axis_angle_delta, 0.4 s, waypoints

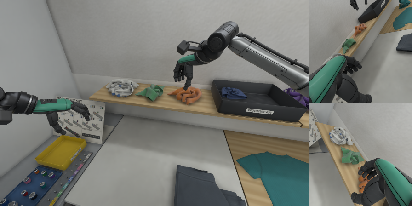R 569 -112 1326, 15 6 -99, 92 36 16, 49, tips 15 14 124, 21 79 125, 4 79 126, -13 80 122, -28 82 110. L 446 298 1209, 13 -16 -98, -65 73 -21, 73, tips 15 -3 124, 21 -91 125, 4 -91 125, -13 -92 122, -27 -93 108. Base. Head 0 32. Camera 91 0 1528, 85 0 -53, 0 -100 0

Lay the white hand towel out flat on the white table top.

right position: -0.1 0.9 0.0; rotation: 0.30 0.02 0.95 1.4; gripper: 4.9; thumb: 0.0 0.0 0.0; index: 0.0 0.0 0.0; middle: 0.0 0.0 0.0; ring: 0.0 0.0 0.0; little: 0.0 -0.1 0.0
left position: -0.1 0.0 0.0; gripper: 7.4; thumb: 0.0 0.0 0.0; index: 0.0 0.0 0.0; middle: 0.0 0.1 0.0; ring: 0.0 0.1 0.0; little: 0.0 0.0 0.0
base: 0.3 0.3 -1.3
